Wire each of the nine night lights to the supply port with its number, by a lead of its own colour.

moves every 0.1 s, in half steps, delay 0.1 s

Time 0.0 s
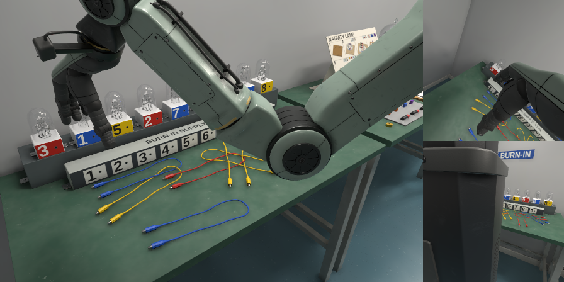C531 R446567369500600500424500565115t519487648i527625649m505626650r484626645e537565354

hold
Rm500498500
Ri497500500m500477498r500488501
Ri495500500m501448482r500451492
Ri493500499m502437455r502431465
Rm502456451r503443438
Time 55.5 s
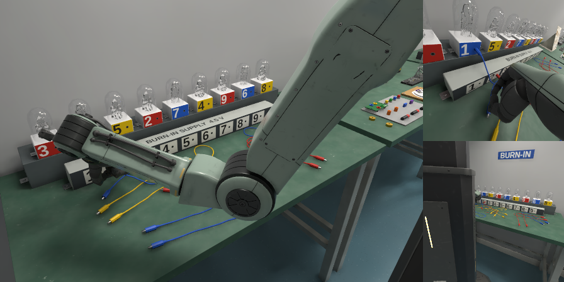C531 R432627410473596507528501596000t522548628i525565631m508552588r487547578e527588351

R522494514501438506500t500495500i499505500
R522502514501440506500t500498500i499502500m500500501
R520508513500442507500t500496500i499504500
R516510513498446506500t500494500i499507500
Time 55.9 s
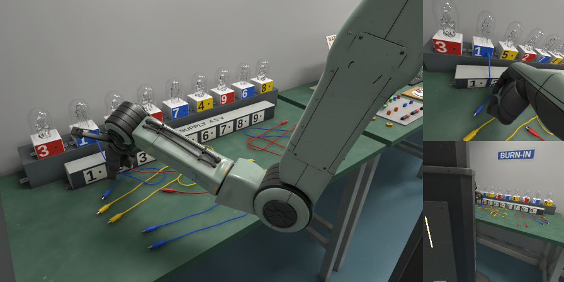C531 R436626413470595495486500599000t522543629i524570631m508553589r487549580e538591350

R516512513500450504500t500498500i500503500
R516516513498450503500t500496500i500504500
R514516511498454503500
R511510509500466504500t500495500i499505500
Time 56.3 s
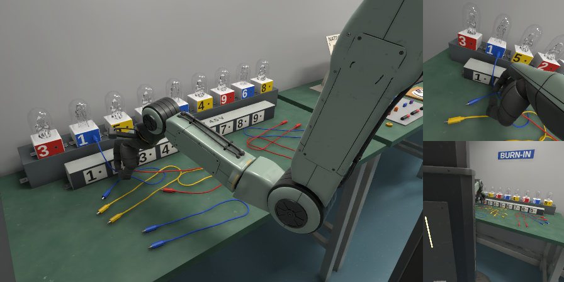C531 R440629415472594481444500583007t522538628i524576631m508552589r487549580e544592352

R508508505498478503500i499503500
R503504502499490502500
hold
hold
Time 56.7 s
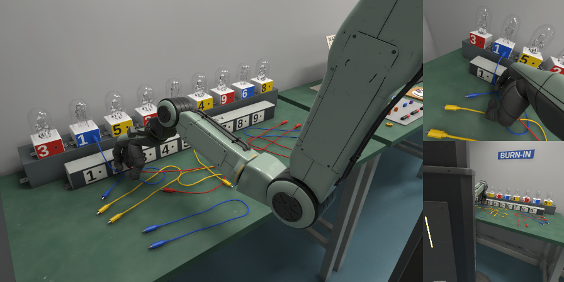C531 R442630416473593476433499574012t522535628i523579631m508552589r487549580e544592353

R489508488500490500500i500499500
R476516478500480500500
R466524468499474497500
R459528464499470497500
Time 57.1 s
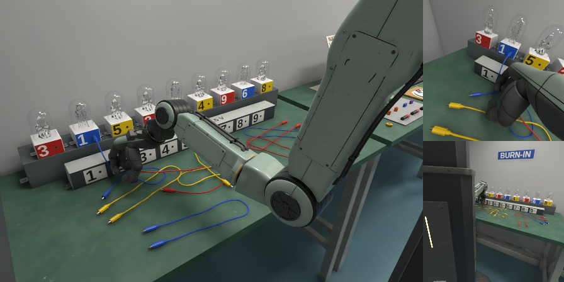C531 R439632413475593474428500569012t522534629i523579631m508552589r487549580e543592354

R465530470500476500500
R479530481499484502500
R492528490
R499522497500498500500
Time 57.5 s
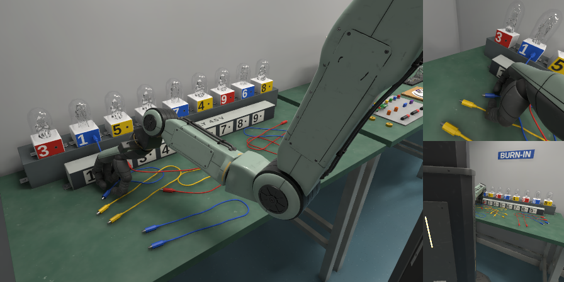C531 R432639407481593470416501555012t522534629i523578631m508552589r487549580e538590357

R500512500r500499499
R501506498
R501506498
Rt500501500i500498500
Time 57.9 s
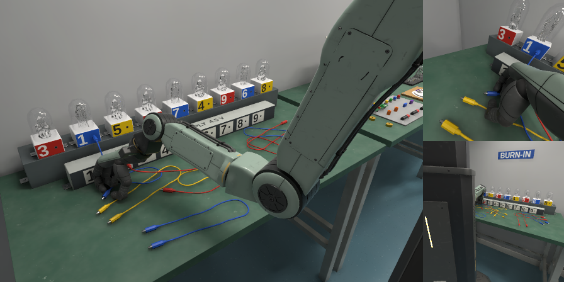C531 R432641406481593470416500554012t522534628i523578630m508552589r487548580e538590357

Rt500505500i501495500
hold
Ri501495500
Ri500495500
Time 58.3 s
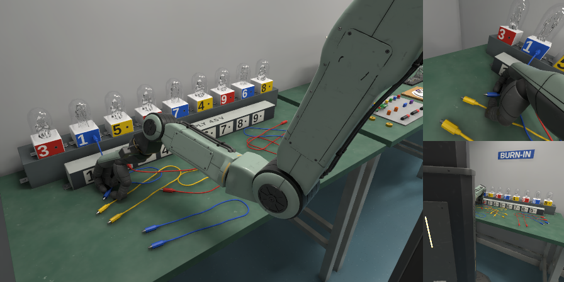C531 R432641406481593470416500554007t523537628i524574630m508552589r487548579e538590357

Ri500495500
Rt499502500i500495500
Rt500503500i500501500
Rt500503499i501497498
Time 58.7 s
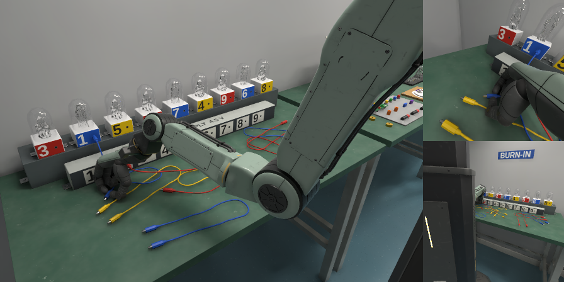C531 R432641406481593470416500554003t523539628i524569631m508552589r487548579e538590357

Rt501510496i502489495m500500497r500501497
Rt502517492i504483491m500499496r500500496
Rt502519491i504482490m500500496
Rt502519490m500500496r500500497
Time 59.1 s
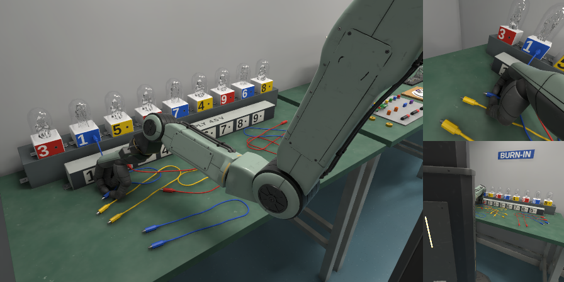C531 R432641406481593470416500554000t523542628i525566629m508552586r487548576e538590357

Ri504482489m500500496r500500497
Rt502519490m500500496r500500497
Rm500500496r500501497
hold
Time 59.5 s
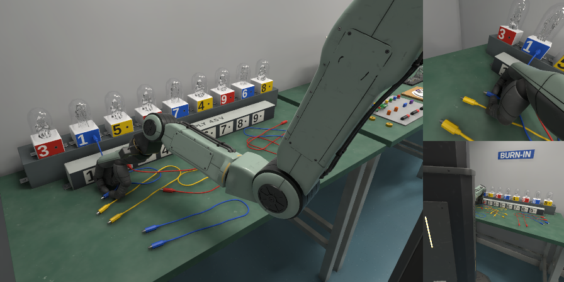C531 R432641406481593470416500554000t524543628i525566630m508552582r487548573e538590357

Rm500500496r500501497
hold
Rm500501498r500501497
R501496498
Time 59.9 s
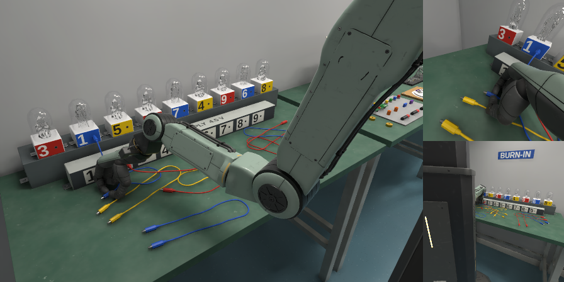C531 R432641406481593470416500554000t524543628i525566630m508552577r486550570e538590357

R501480498
R500460500500506500500t501516492i503484491m500501499r500501499
R500448500500516500500t500512494i502488494m500501498r500501498
R504452498500526500500t500510495i502490495r500501498
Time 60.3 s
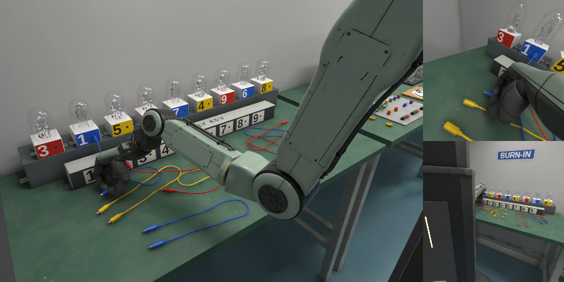C531 R432637406481593470417500556000t524543628i525566630m508554576r486551568e538591357

R505464496501540498500t500512494i502488493r500501500
R506474494501550498500t501515492i503486491m500500501
R506480494501554498500t501517491i503484490r500500501
R505480496501554498500t502519490i504482489
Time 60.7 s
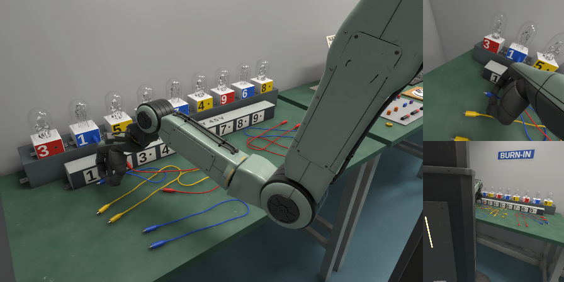C531 R433628406473594477436501577000t523543628i525566631m508554575r486552567e541592352

R503480495501556498500t502520489i504481488
R503484495502558497500
R503488495502558497500
R504494493499558497500
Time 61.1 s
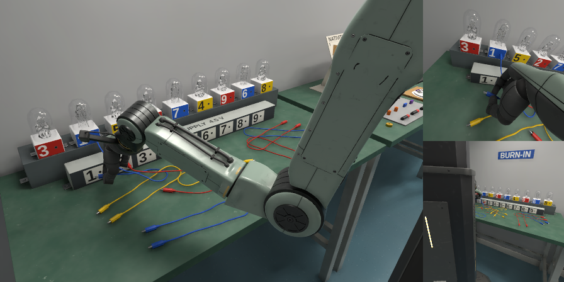C531 R434624406467594491475500597000t523543629i525566631m508554576r486552567e541592348

R503498495499558497500
R500502496500558496500
R502508494499558497500
R502512494498558496500
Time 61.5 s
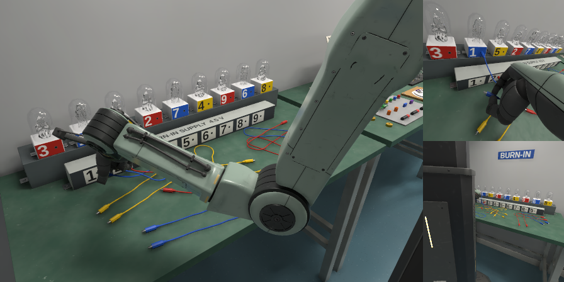C531 R435623405468594506519500598000t523543629i525566631m508554576r486552567e532590348

R502516494498558496500
R500518496498558496500
R498522503498558496500
R492522509498552496500
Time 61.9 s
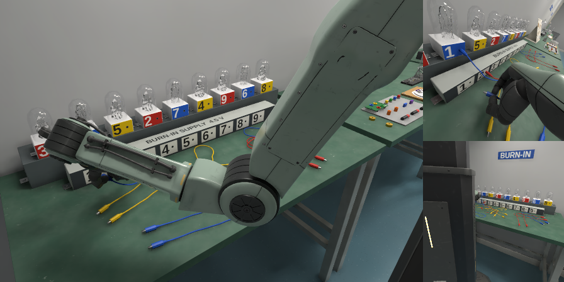C531 R436627404474595519560501580000t523543629i525566631m508554576r486552567e518585349

R479526525497538498500
R471528538498522499500
R472524539498510499500
R478516531
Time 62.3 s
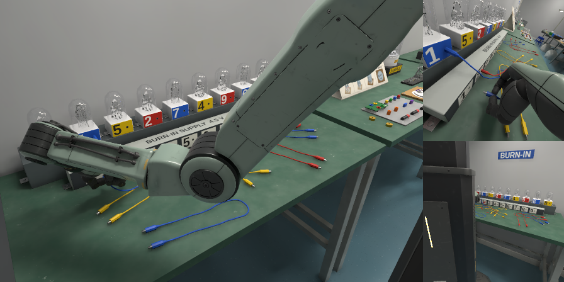C531 R432633410483595524581500558000t523543629i525566631m508554576r486552567e503576354

R488506518
hold
R500500500t502518490i504483489
Rt501514493i503486492m500500499r500500499
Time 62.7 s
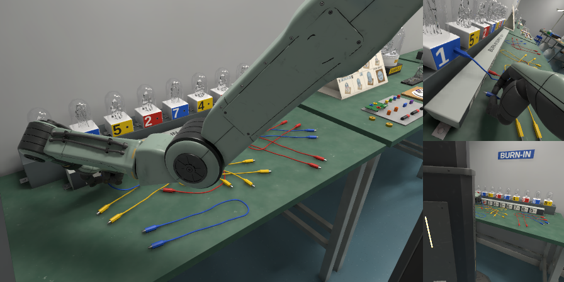C531 R429635414483596524582500557000t523543629i525566631m508554576r486552567e498573357

Rt500509495i502490495
Ri502491495
R494500506
R489498514498502499500m500500501r500500501
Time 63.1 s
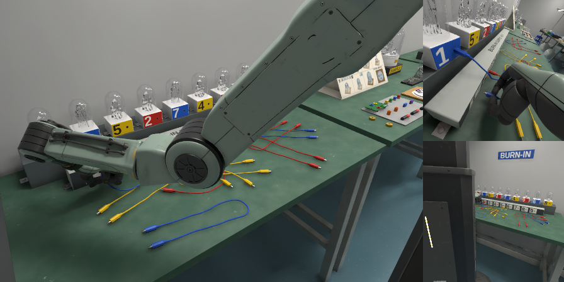C531 R429635414483596524582500557000t523542629i525566631m508554575r486552566e498572357

R487498516497504498500
R490500512498504499500
R492500509500504500500
R493498507500506500500t501510495i502490494
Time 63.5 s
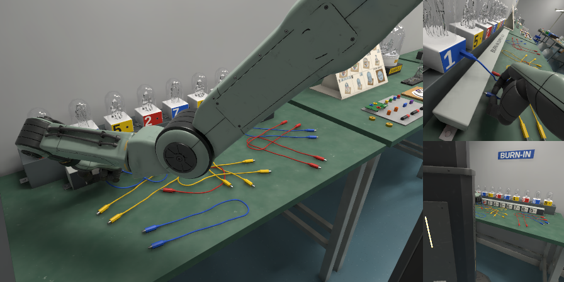C531 R427635417485596523583500555000t523542629i525566631m508554576r486552567e494569359

R493498507t501513494i502487493
Rt502515493i502485492
Rt503517491i502484490
Rt503519490i503481488
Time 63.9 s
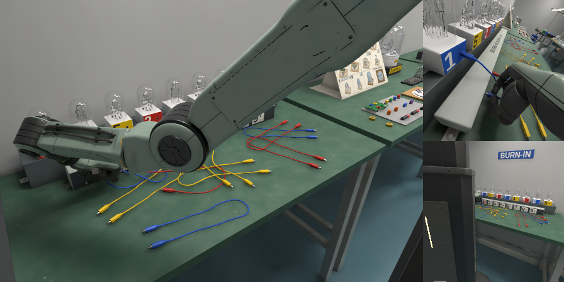C531 R426635418485596523585500553000t521543628i525566631m508554576r486552567e492567360

Rt504522487i504478485
Rt504524486i504477484
Ri505476484
R494500506
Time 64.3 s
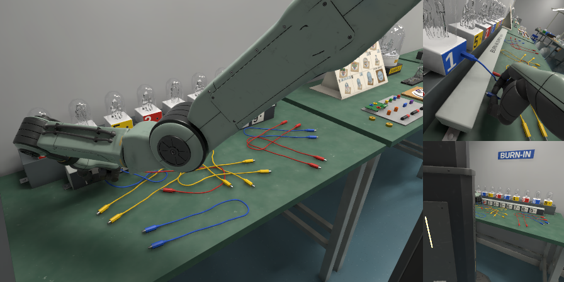C531 R426635418485596523585500553000t522543629i525566631m508554576r486552567e492567360

R491498511500502500500
R490498512
R489500514498502499500
R485498516
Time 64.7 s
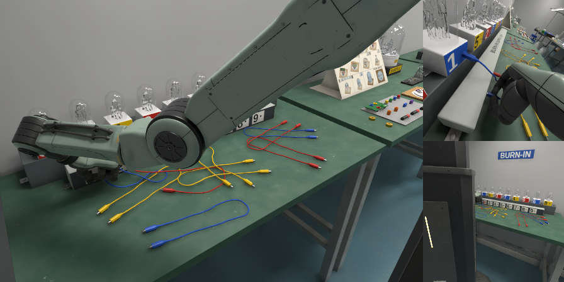C531 R426635418486596524585500552000t521544629i525566631m508554576r486552567e490565361

R486500517
R487498513499500502500
hold
R486498510
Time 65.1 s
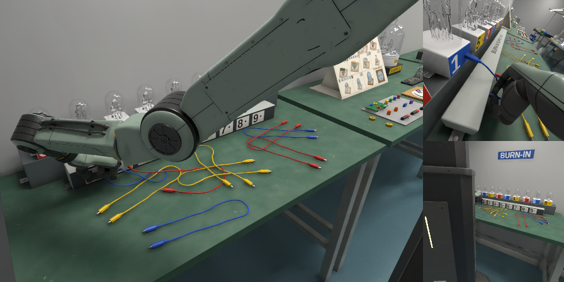C531 R425634419487596523586500551000t520544628i525566632m508554576r486552567e488563362

hold
hold
R492500505
R497500501
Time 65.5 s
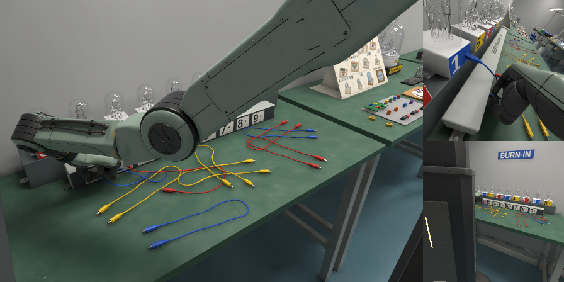C531 R425634419487596523586500551000t519544628i525566632m508554576r486552567e488562362

R499500502t505516490i504484488m500499503r500499503
Rt503503497i501499496m500498509r500497508
R496500502501500498500t502492501i499511499m500499508r500498507
Rt502490502i499512500r500498508
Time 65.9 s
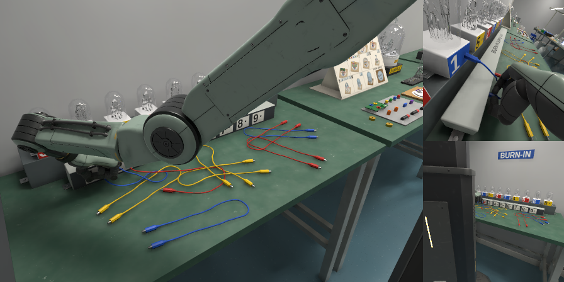C531 R425635419486596523586500551000t521543628i525568630m508552582r487550573e489563362

R499500502t501490503i498512501m500500503r500499506
Rt500496500i499504500m500500506
Rt500500499
R501498498i500498500
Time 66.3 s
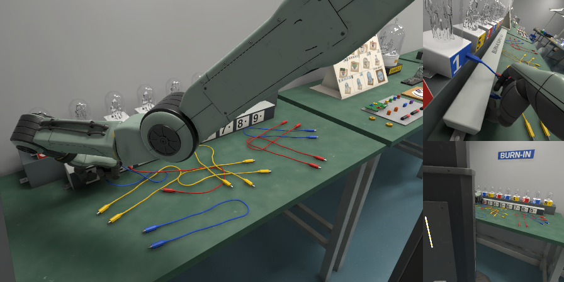C531 R424635420487596523586500551014t522533630i523580630m508552588r487548580e488563362

R505490492
R511480486
R517476478
R521478471
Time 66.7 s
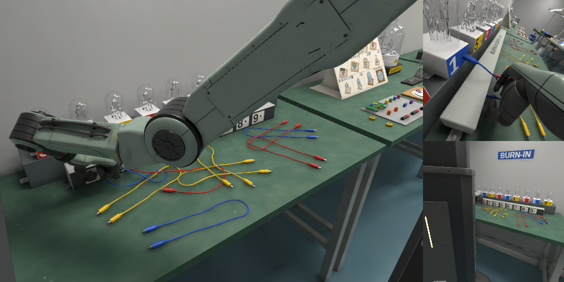C531 R426632418487596523586500551012t522534629i523578630m508553590r487548580e491566361

R521484471
R517490478
R508494488
R502498497
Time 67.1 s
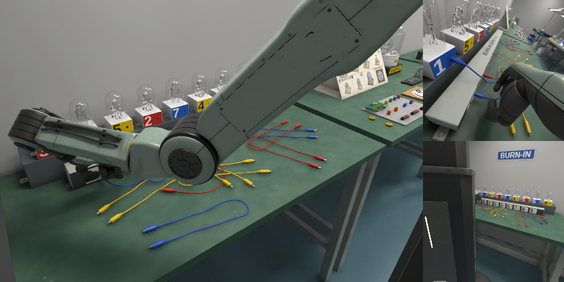C531 R430628412486596523586500552012t522534629i523578630m508553590r487548580e497571357

hold
hold
R504496498500490500500
R510492495502476501500
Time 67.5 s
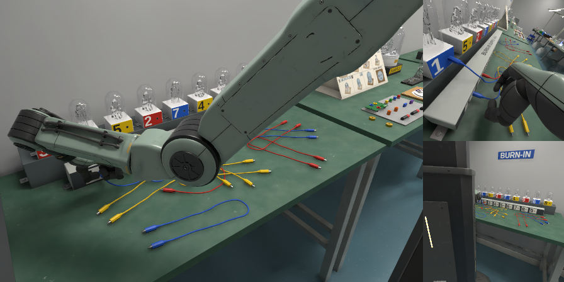C531 R430628411486596523585500552012t522534629i523578630m508553590r487548580e497572357

R518490490501464503500
R521488485501454503500
R524490485503446502500
R525490483503442502500
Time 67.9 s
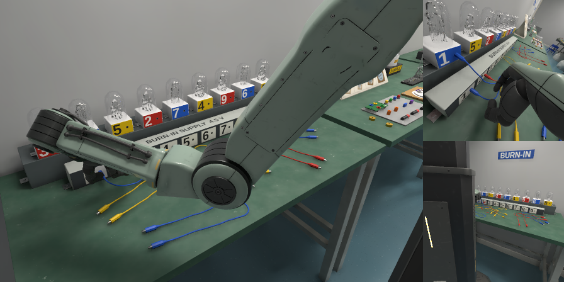C531 R435625408478596517561500579012t522534629i523578630m508553590r487548580e515583351

R527492484502438504500
R527494484502434504500
R530498483501432503500
R530502483500432504500
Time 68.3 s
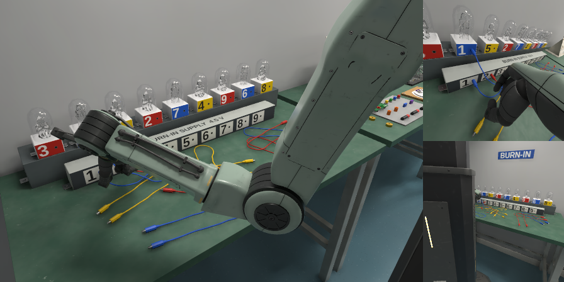C531 R440624404470595504516500599012t522534629i523578630m508553590r487548580e537591347

R528506482500434504500
R525508483500438504500
R523510486500440504500
R521514485500444504500
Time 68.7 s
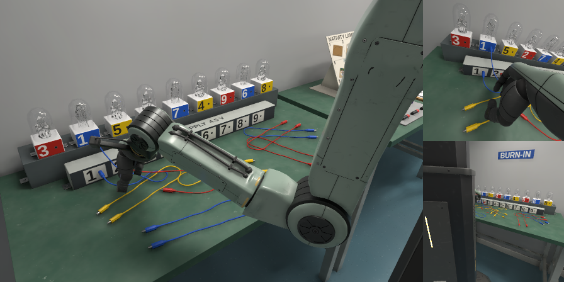C531 R445625400469595491473500596012t522534629i523578630m508553590r487548580e550593344

R520516487498446503500
R519516489498446503500
R519518489498448503500
R516516489499456502500
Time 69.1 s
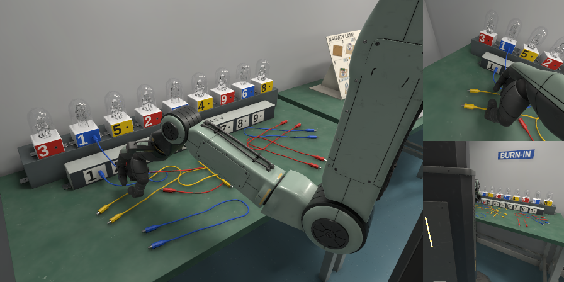C531 R451629396474594476432500573012t522534629i523578630m508553590r487548580e557594341

R511512490497468501500
R505508496497482501500
hold
hold
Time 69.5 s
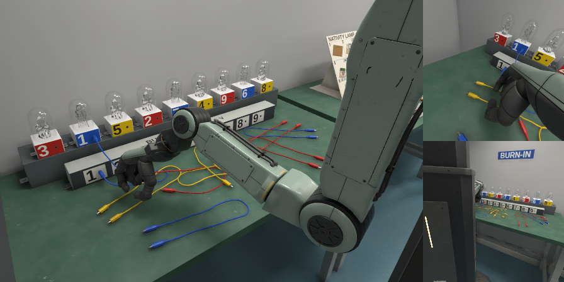C531 R452630395478593471421500561012t522534629i523578630m508553590r487548580e557594342

R491508487
R482516472
R473524461501502498500
R468528458
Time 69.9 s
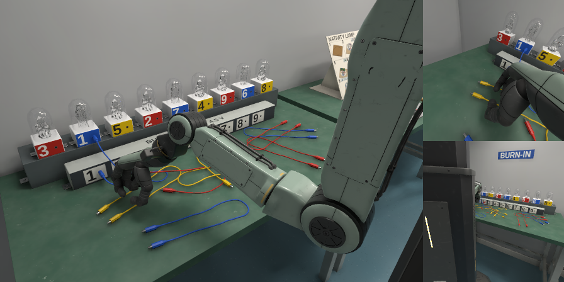C531 R450633391478593471421501562012t522534629i523578630m508553590r487548580e557594341

R472530465
R484530478
R492528490
R499522497
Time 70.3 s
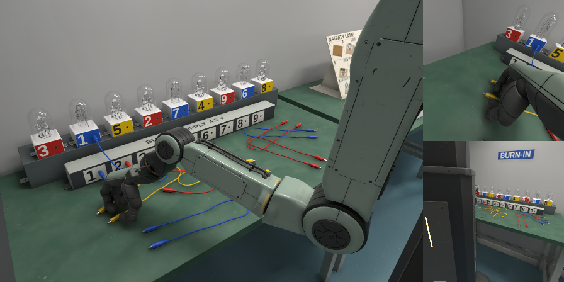C531 R444640384479594472422501562012t522534629i523578630m508553590r487548580e557594341

R500512500
R500506500500502500500
hold
Ri500499500
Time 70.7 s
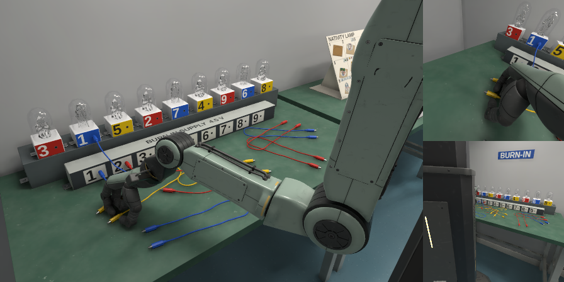C531 R444641384478593472422500563012t522534628i523578630m508553590r487548580e557594341

Rt500504500i501495500
hold
Ri501495500
Rt499503500i500495500
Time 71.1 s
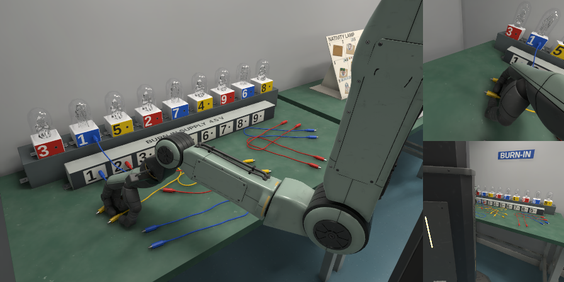C531 R444641384478593472422501563007t523537628i524573630m508553590r487548580e557594341

hold
Rt499502501i500496501
Rt499502501i500496501
Rt500503500i501495500
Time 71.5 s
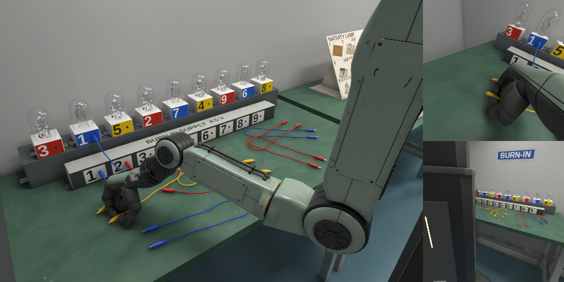C531 R444641384478593472422500563002t523539628i524569631m508553590r487548580e557594341

Rt499504500i500500499
Rt500503499i501496498m500500499r500500499
Rt501510495i502490494m500500496r500500497
Rt502517492i504483490r500500496
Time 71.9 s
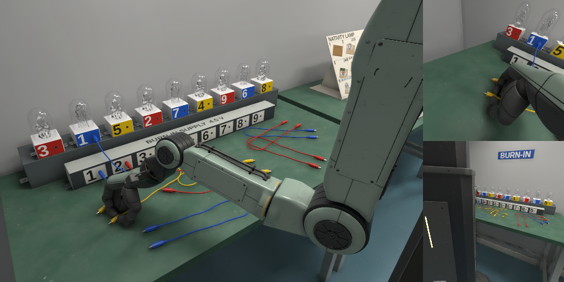C531 R444641384478593472422500563000t523541628i525567630m508553589r487548579e557594341

Rt502518491i504482489m500500496r500500496
Rt502519491m500500496r500500497
Rm500500496r500500497
Rt502519490m500500496r500500497
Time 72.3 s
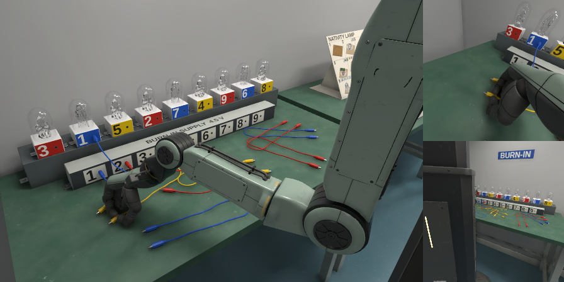C531 R444641384478593472422500563000t523542628i525565630m508553583r487548574e557594341

Ri504482489m500500496r500501497
Rm500500496r500501497
R500502500
R500486500m500501497r500501497
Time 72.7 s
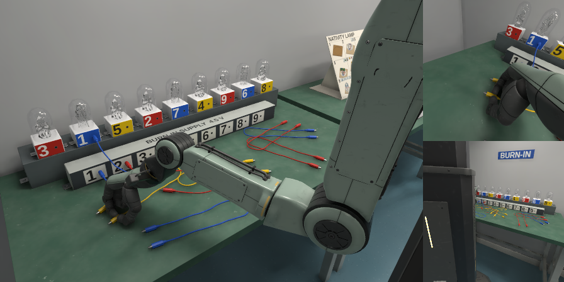C531 R444641384478593472422500563000t523542628i525565630m508553578r487549570e557594341

R502468501
R510454511500508500500t501515492i503486491m500501498r500501498
R521450523500518500500t501511495i502489494m500501498r500501498
R540458542501534498500t501509496i502491495r500502498
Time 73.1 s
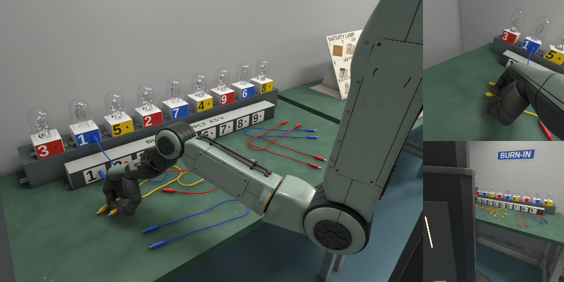C531 R446634386477594473425500566000t523542628i525565631m508554576r486551568e557594341

R556470560501550498500t501511495i502489494r500501499
R563474569501558498500t501514493i502487492m500500501
R562476571501558498500t501516492i503486491r500500501
R562480571502558497500t502518490i502484489
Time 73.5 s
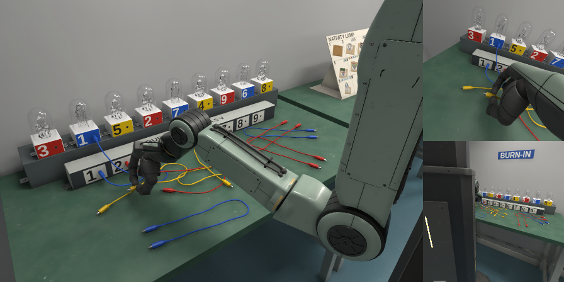C531 R459626402468594485460501592000t522542629i529564631m508555575r486552566e563594337

R562484571502558497500t504520488i500483488
R562488571502558497500t504519489
R562494571500558496500
R560498570500560496500
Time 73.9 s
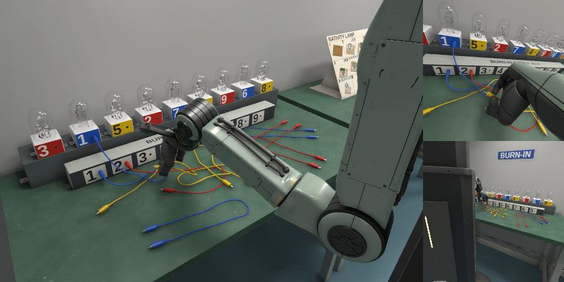C531 R473623418467594500503501600000t523542628i525565631m508555575r486552567e562594338

R559504571500560496500
R559510571500558496500
R561514572500558496500
R559516571500558496500
